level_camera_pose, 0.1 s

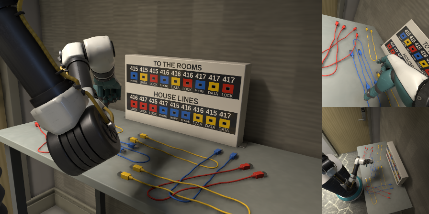R -177 236 804, 0 100 0, -3 0 100, 72, tips 15 -12 123, 16 105 124, 6 44 74, -10 40 66, -22 39 60. Base. Camera 1219, 1 26 97, 100 -3 0
R456559451500600500497500600072t500500500i500500500m500500500r500500500l500500500 B500500500

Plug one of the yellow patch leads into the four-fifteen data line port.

R456559451500600500498500600072m500499501
